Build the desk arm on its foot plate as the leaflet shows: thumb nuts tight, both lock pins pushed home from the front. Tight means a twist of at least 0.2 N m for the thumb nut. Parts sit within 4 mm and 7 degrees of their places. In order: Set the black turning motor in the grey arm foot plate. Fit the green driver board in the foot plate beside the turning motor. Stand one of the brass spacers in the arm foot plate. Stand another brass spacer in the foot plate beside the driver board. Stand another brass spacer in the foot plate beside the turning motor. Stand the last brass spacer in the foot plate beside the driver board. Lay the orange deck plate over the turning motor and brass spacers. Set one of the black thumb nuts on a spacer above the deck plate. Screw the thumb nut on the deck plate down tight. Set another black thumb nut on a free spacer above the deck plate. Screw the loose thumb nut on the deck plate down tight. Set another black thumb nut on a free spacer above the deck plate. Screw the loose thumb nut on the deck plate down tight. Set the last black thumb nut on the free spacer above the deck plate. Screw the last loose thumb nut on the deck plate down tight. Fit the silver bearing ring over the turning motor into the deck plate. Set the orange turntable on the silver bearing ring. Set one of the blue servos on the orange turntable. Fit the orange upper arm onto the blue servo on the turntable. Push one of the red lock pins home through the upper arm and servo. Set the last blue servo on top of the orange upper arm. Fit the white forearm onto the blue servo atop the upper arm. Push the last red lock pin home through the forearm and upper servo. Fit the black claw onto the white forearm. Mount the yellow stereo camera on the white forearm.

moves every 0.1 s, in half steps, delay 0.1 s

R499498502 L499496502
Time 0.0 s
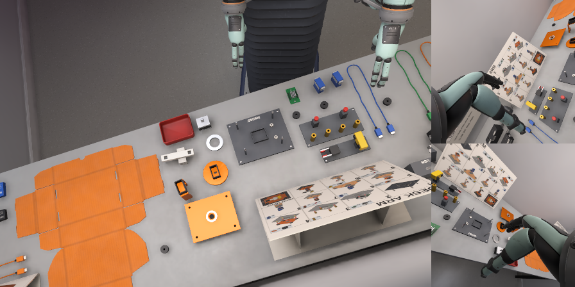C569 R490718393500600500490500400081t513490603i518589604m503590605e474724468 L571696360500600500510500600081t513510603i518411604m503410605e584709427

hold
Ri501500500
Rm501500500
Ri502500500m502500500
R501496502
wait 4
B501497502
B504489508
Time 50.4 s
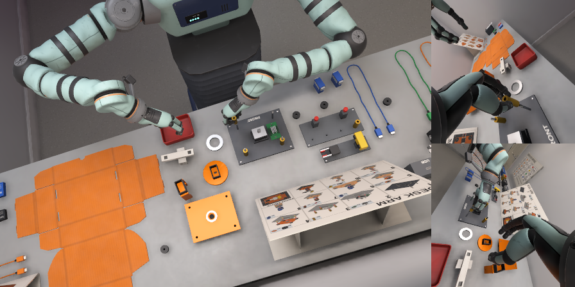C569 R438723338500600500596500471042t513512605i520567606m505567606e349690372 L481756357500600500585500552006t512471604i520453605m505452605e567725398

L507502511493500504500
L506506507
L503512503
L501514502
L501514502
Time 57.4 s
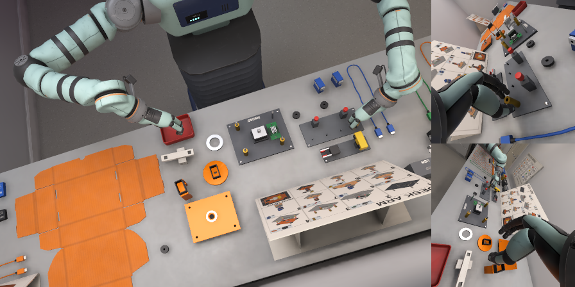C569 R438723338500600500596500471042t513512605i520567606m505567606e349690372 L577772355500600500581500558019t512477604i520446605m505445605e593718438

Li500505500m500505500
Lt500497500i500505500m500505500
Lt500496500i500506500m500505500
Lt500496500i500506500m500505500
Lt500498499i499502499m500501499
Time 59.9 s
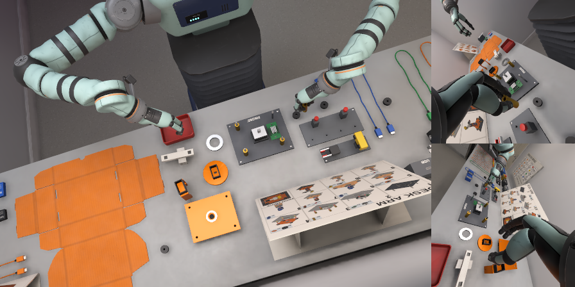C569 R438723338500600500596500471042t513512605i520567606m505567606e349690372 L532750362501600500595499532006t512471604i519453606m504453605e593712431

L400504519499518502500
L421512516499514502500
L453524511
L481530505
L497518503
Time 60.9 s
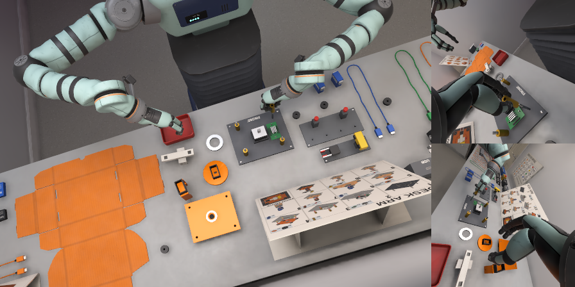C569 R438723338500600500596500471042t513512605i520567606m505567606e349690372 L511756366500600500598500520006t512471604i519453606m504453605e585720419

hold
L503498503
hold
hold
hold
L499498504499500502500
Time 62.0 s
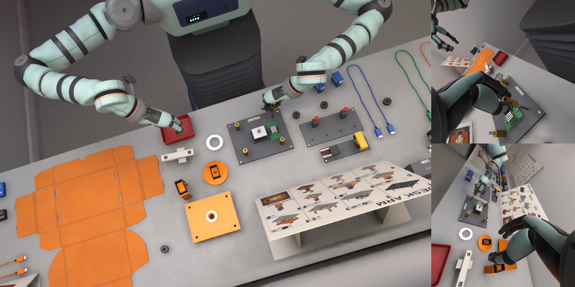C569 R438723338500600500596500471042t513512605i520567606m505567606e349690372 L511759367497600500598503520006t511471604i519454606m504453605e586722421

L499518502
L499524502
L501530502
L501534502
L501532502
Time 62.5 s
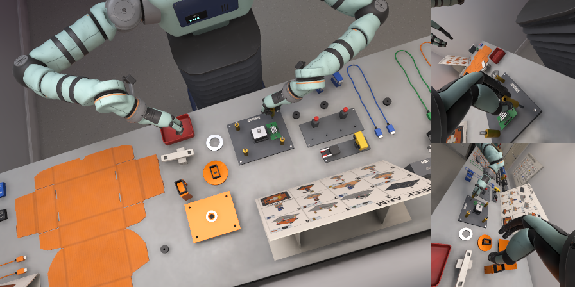C569 R438723338500600500596500471042t513512605i520567606m505567606e349690372 L511766367497600500598503520006t511471604i519454605m504453605e585726422

L501526502
L501520502
L499512502
hold
hold
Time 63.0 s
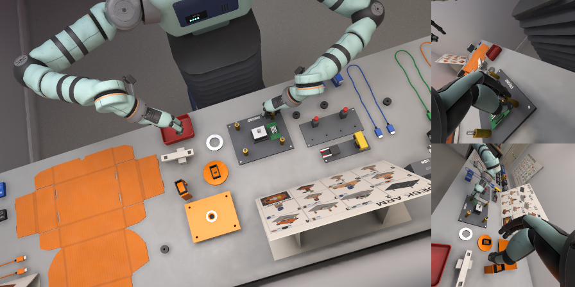C569 R438723338500600500596500471042t513512605i520567606m505567606e349690372 L511773367497600500598503520006t511471604i519454605m504453605e583730423

hold
Ri499501500m500500499
Rt500495501i498507501m499491496
Rt500487500i496515500m499478483 Lt502487495i499507497m500505498
Rt500481499i495519498m499473468
Rt500483498i495515497m500481464
Ri498508498m500492476
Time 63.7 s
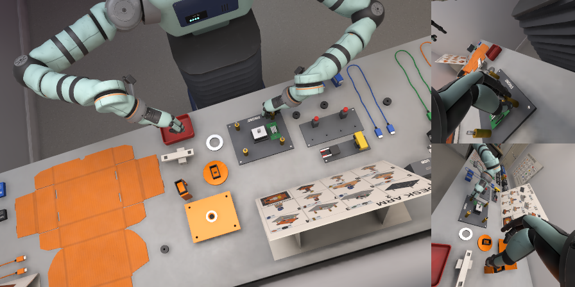C569 R438723338500600500596500471050t513500605i517581606m504544588e349690372 L511773367497600500598503520005t511471604i520454605m504452605e583730423

Ri498503499m501498489
Rm501500496
hold
Rm500500499
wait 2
R506510486500504500500t500505501i499490499 Lt501494499i499503499m500503499
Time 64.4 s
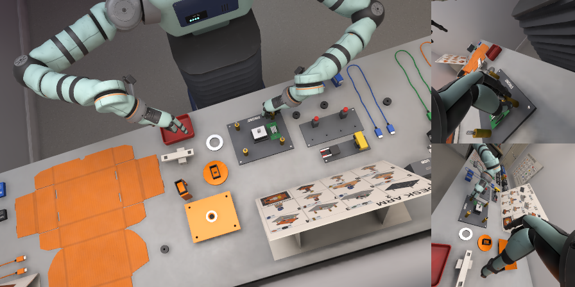C569 R438723338500600500596500471061t513490603i513589604m505537562e349690372 L511773367497600500598503520005t511471604i520454605m504452605e583730423

R515526465500508500500t500509500i499483491 L501498502t500499500i500501500m500501500
R524544444498514501500t500511495i500484487 Lt500501500i500499500m500499500
R530558427498518501500t500513488i501491489 Lt500501500i500498500m500498500
R533564418499522498500t500511487 Lt500502500i500498500m500497500
R535566416498522499500t500506498i500497498 Lt500502500i500497500m500497500
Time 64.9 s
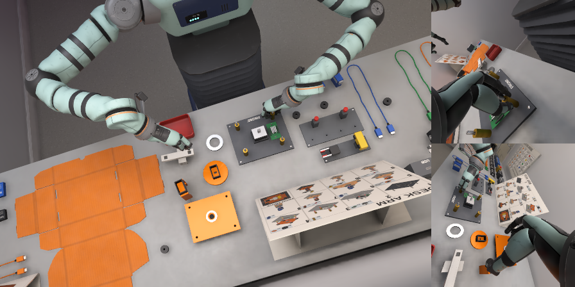C569 R443733326500600501593501462038t513503599i513570592m505537562e356698364 L511773367497600500598503520009t511473604i520452606m504451606e583730423

R535568416498522501500t500499500i499500500 Lt500503500i500497500m500497500
R535568416498524501500t500501498i500499500 Lt500501500
R535566416496524501500t500506496i501495499m500500498 Lt501500500i500496500m500498500
R535566416496522501500t500512497i501490498m500500497 L501494502t501500500
R533564418496522499500t500500498i500502500m500500501 L501476502m501499500
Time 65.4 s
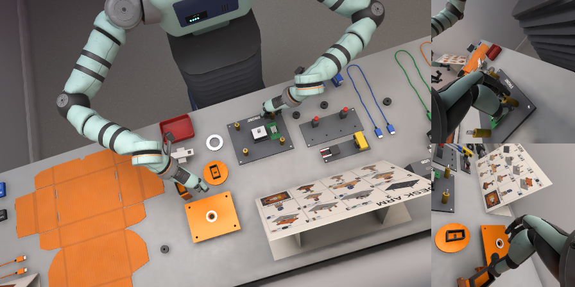C569 R452752302500600502582501443029t513510592i513567591m505537562e372712354 L511773367497600500598503520015t511475604i520448606m504447606e583730423

R531560425496520499500m500500502 L505454503500498500500e507482496
R524546444496516501500 L526436505500488500500
R515528465496510501500 L552426508500478500500
R508510483496506499500 L570422512501472498500
R501500496 L580422513501468498500
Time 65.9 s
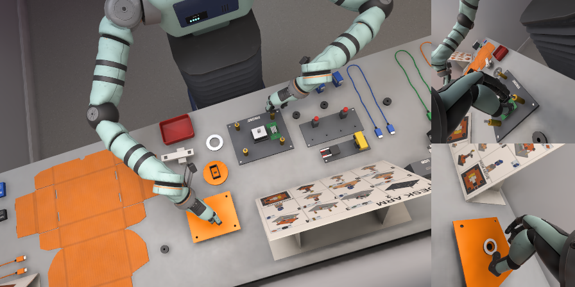C569 R460767283500600501573501432030t513510591i513568591m505537563e390719350 L517760367498600499596502528017t512475604i520446606m505446606e589721427

L582424513502466499500
L582424513502466499500
L584424510501468498500
L582424511502468499500
L580426511500468500500
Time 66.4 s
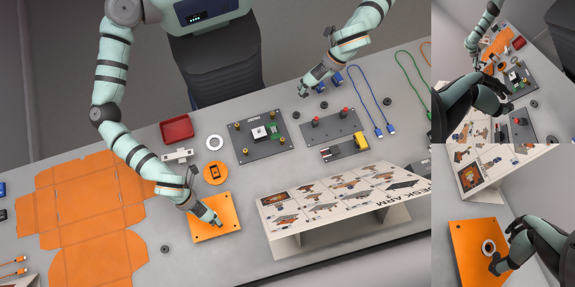C569 R460767283500600500572500431030t513510591i513568591m505537563e390720350 L540739370499600500582501557017t512475604i520446606m505446606e597699445

L574432511499470498500
L554448508501478498500
L535466505501486498500
L516482504
L503492503500498500500
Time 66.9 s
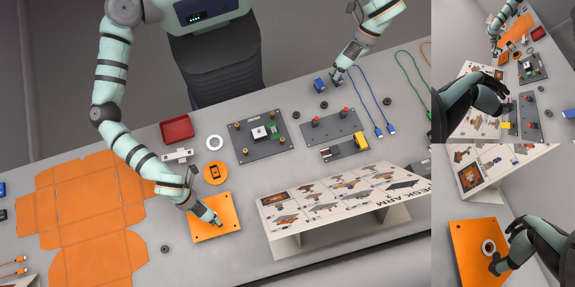C569 R460767283500600500572500431030t513510591i513568591m505537563e390720350 L558723372500600500566500575017t512475604i520446606m505446606e595682458

hold
hold
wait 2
R496496501 L497498503
hold
hold
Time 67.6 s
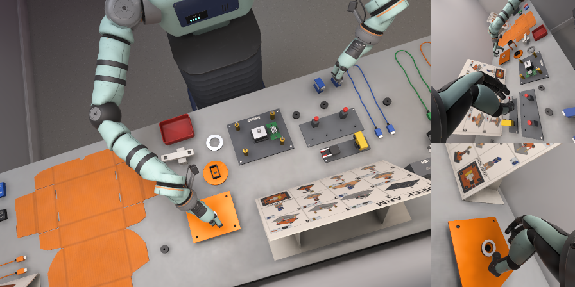C569 R460767283500600500572500431030t513510591i513568591m505537563e390720350 L558723372500600500566500575017t512475604i520446606m505446606e595681458

R499496502
hold
R499500502
R499514502
R497528503
R497534505
R499534504502500499500
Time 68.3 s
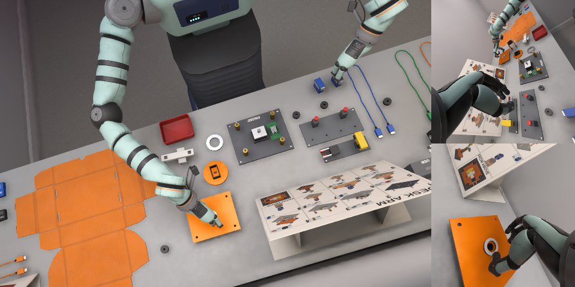C569 R460771283500600500572500431030t513510591i513568591m505537563e391722350 L558723372500600500566500575017t512475604i520446606m505446606e595681458

R499526502
R497516503
R497506503
hold
hold
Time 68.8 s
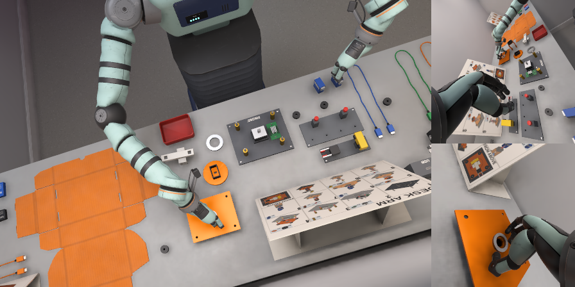C569 R460778283500600501572500431030t513510591i513568591m505537563e392725351 L558723372500600500566500575017t512475604i520446606m505446606e595681458

hold
hold
R499498502
R499500502
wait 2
Rt500505500i500495501
R498500501
hold
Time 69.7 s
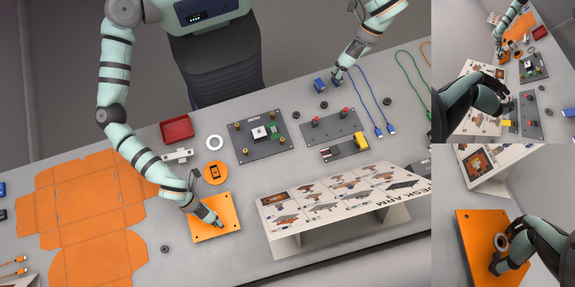C569 R460778283500600501572501431029t513511591i513568591m505537563e392725351 L558723372500600500566500575017t512475604i520446606m505446606e595681458

Rt501503500i501495500
Ri501495500
Rt501502500i501495500
Rt499497500i500495501
Rt500499500i500499500
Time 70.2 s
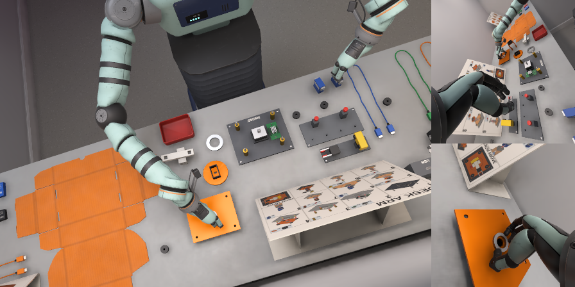C569 R460778283500600501572500431020t514516591i514560591m505537563e392725351 L558723372500600500566500575017t512475604i520446606m505446606e595681458

Rt500504499i500496499m500500498
Rt501509498i501494497m500500497
Ri501493497
Rt501509498i502491497m500500497
hold
Rm500500497
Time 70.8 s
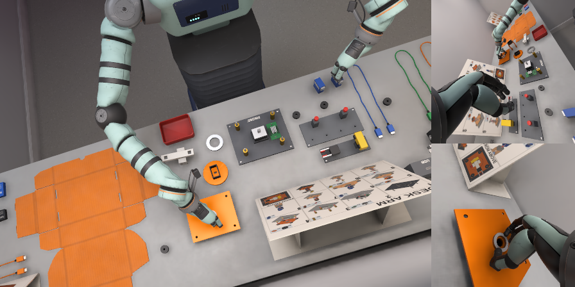C569 R460778283500600501572500431018t514517591i514559591m505537559e392725351 L558723372500600500566500575017t512475604i520446606m505446606e595681458

Ri501490497
hold
Rm500500498
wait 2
R499484502m500500498
R499466502
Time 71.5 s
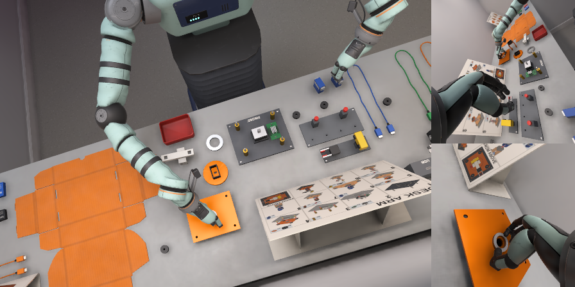C569 R460778283500600501572501431018t514518591i514559591m505537555e392725351 L558723372500600500566500575017t512475604i520446606m505446606e595681458

R499454502
R499448504m500501499
R502430506i501491496
R506416515i502490496
R528438550500500500500
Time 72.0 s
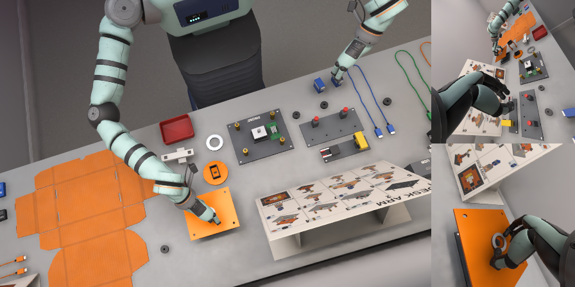C569 R460763284500600500572500431018t514518591i514558592m505538553e389719350 L558723372500600500566500575017t512475604i520446606m505446606e595681458

R549466586
R559484602
R561494608
R561498608
R561498608
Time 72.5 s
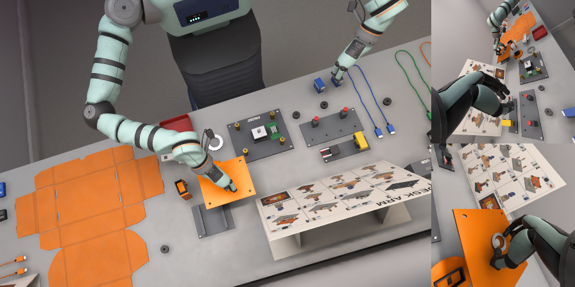C569 R474757308500600500572500430018t514518591i514558592m505538553e387717349 L558723372500600500566500575017t512475604i520446606m505446606e595681458

R563498609500500500500
R563498609
R561496608
R558498604
R550504590
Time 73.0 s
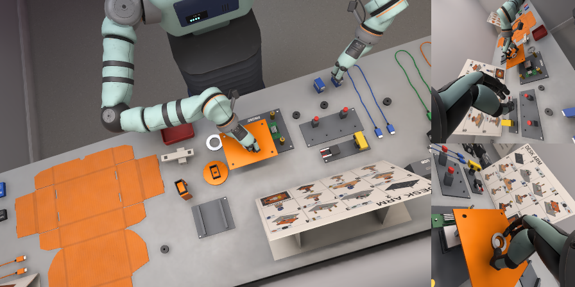C569 R492758337500600499572500430018t514518591i514558592m505538553e399720348 L558723372500600500566500575017t512475604i520446606m505446606e595681458

R538512568
R522522542
R507528517
R500518506
R497504503
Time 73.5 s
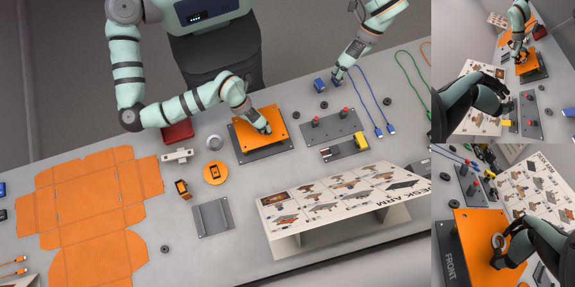C569 R500764350500600500572500430018t514518591i514558592m505538553e410725350 L558723372500600500566500575017t512475604i520446606m505446606e595681458

hold
R498496501
hold
R495498497498500501500
R493500496496502501500
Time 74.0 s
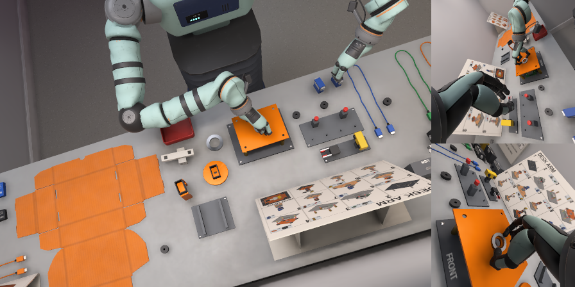C569 R500764350500600500572500430018t514518591i514558592m505538553e410726350 L558723372500600500566500575017t512475604i520446606m505446606e595681458

R495504497
R498506501
R499506502
R497506503
R496506501
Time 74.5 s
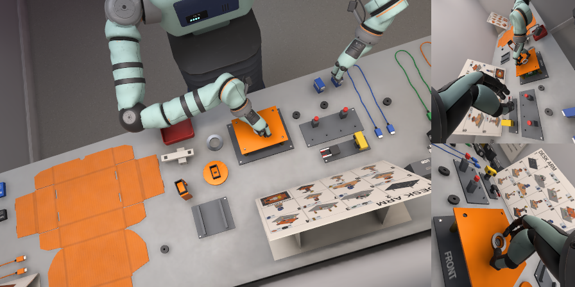C569 R499767349499600498571499430018t514518591i514558592m505538553e409727351 L558723372500600500566500575017t512475604i520446606m505446606e595681458

R498506501
R498506501
R499506502
R499506502
R498506501
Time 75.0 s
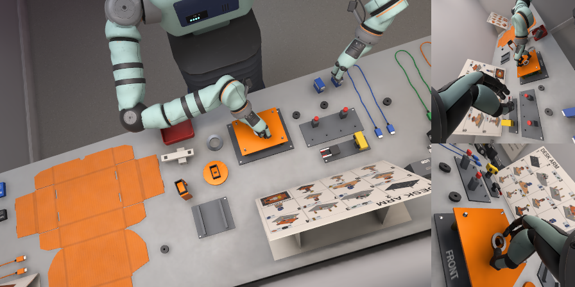C569 R499770349499600498571499430018t514518591i514558592m505538553e409729351 L558723372500600500566500575017t512475604i520446606m505446606e595681458

R496502501
R498496501
R498496501
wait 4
Rt500508497i501491496
Rt500504499i501496499
Rt500499500i500501500
hold
Rt500498500i500502500
Rt499496500i499505500m500499502
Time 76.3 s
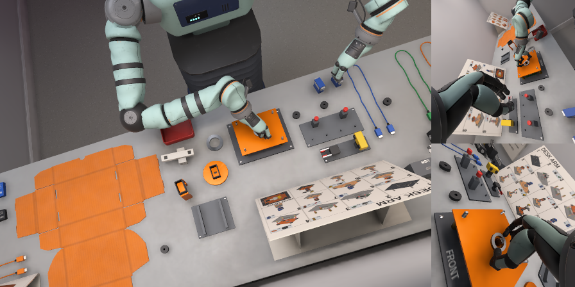C569 R499770349499600498571499430019t514517591i514559592m505538553e409730352 L558723372500600500566500575017t512475604i520446606m505446606e595681458

Ri499506500m500499505
R497498503t500498499
Rm500500505
Rm500500505
R498496501
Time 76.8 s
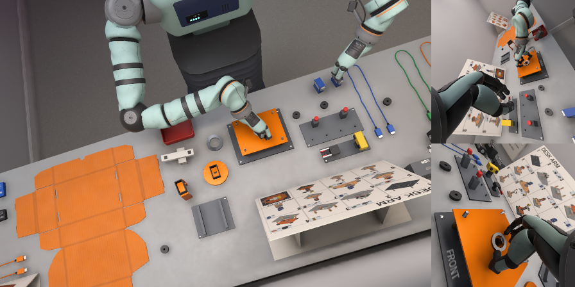C569 R499770349499600498571499430025t513513591i513565592m505537558e409730352 L558723372500600500566500575017t512475604i520446606m505446606e595681458

R498480501 L497510497
R496460499m500500501 L496528487
R477458477500502500500 L496550476
R452468445500506500500 L495572466
R434480425500508500500 L493580460
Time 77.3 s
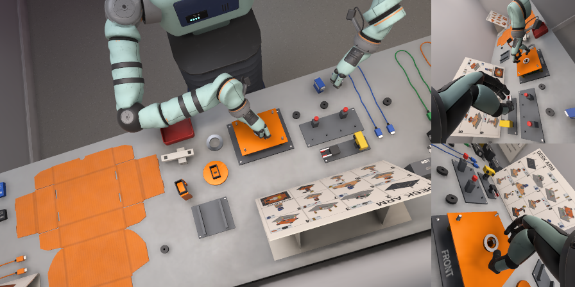C569 R497764347499600498571499429025t514513590i513565592m505537562e407726350 L558730369500600500566500575017t512475604i520446606m505446606e596687454

R425488417500508500500 L491580459
R422492414502510499500 L491564469
R422494412500510500500 L495544481
R424492413500510500500 L497522490
R424492413500510500500
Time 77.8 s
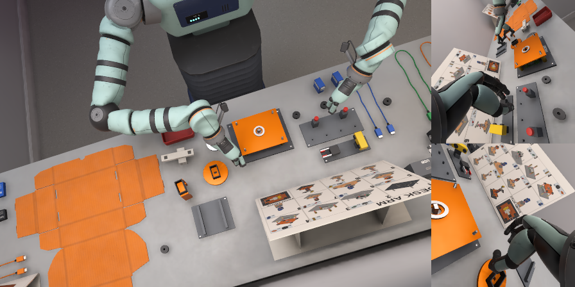C569 R477761324499600499565500424025t514513590i513565592m505537562e388720350 L557749359500600500566500575017t512475604i520446606m505446606e596704445

R424492413500510500500 L498498501
R422492414500510500500
R422492414500510500500
R424492413500510500500
R424494413498510501500
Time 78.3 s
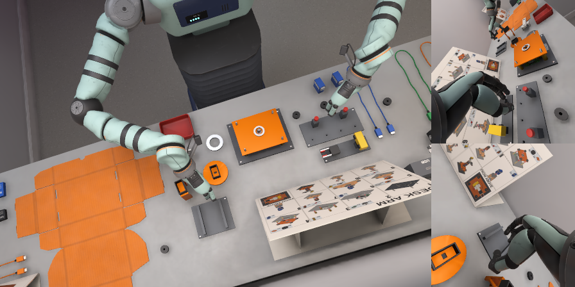C569 R456760299499600500557501418025t514513590i513565592m505537562e377715353 L557751359500600500566500575017t512475604i520446606m505446606e596705444

R425492415498510499500
R425492415499510498500
R424492413500510500500
R427492416498510501500
R433494421498510501500
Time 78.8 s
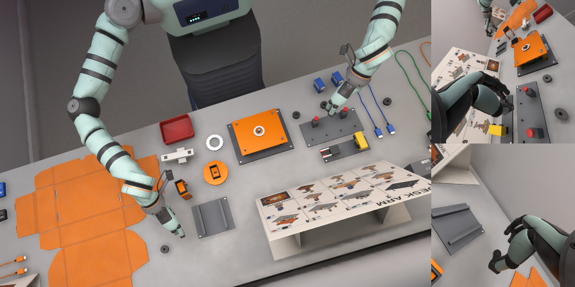C569 R435759274500600501549501413025t514513590i513565592m505537562e378713352 L557751359500600500566500575017t512475604i520446606m505446606e596705444

R445492436498508501500
R464494458
R482496478499502502500
R495496495499502502500
hold
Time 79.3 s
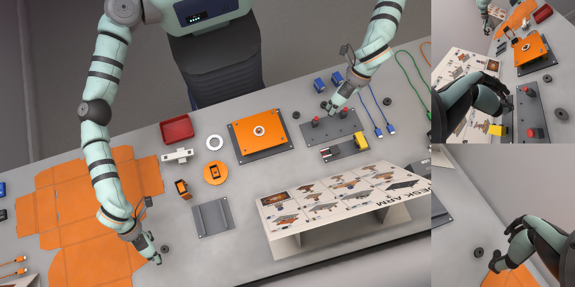C569 R422758258500600501545501410025t514513590i513565592m505537562e387711348 L557751359500600500566500575017t512475604i520446606m505446606e596705444

hold
hold
hold
hold
R501498504 L501496502
hold
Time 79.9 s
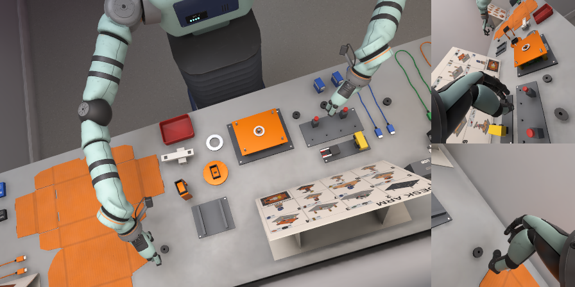C569 R422758258500600500544501410025t514513590i513565592m505537562e387711348 L557751359500600500566500575017t512475604i520446606m505446606e596705444

hold
R499496504
R499494504 L498494501
Re497502497 Le500504494
R499494502e490510494 Le503508495
R501494502e487518491 L499496502e505512495
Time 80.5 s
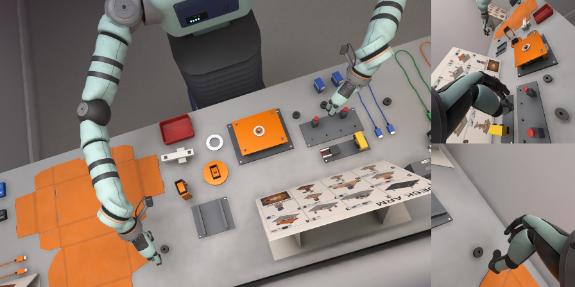C569 R422758259499600500544501410025t514513590i513565592m505537562e386711348 L557750359500600500566500575017t512475604i520446606m505446606e596705444

Re485520492 L501494502e505512496
Re485524490 Le505514495
Re485526490 Le505514495
Re487528489 Le504516493
Re489526489 L499496502e504516493
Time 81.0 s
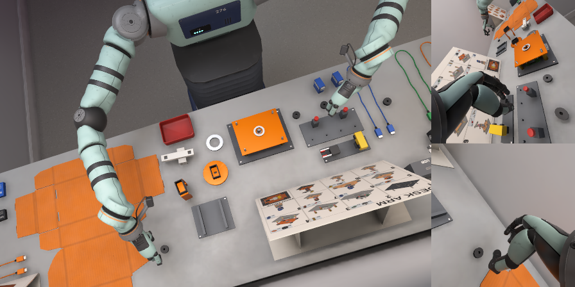C569 R422758259499600500544500410025t514513590i513565592m505537562e381717346 L557750359500600500566500575017t512475604i520446606m505446606e598707444

R499496502e490524488 Le502516493
R499498502e495522491 L499498502e502514493
Re500518492 Le502512493
R499496502 L501498502
hold
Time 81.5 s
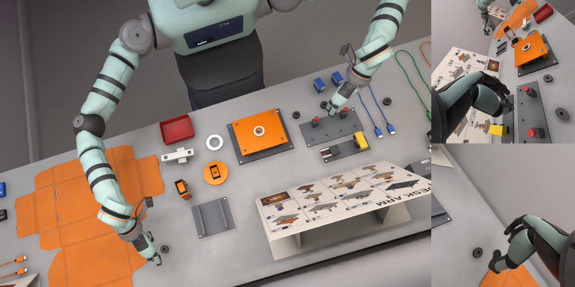C569 R422758258499600500544501410025t514513590i513565592m505537562e377723344 L557750358500600500566500575017t512475604i520446606m505446606e599710443

L499498504
L499500504
hold
hold
hold
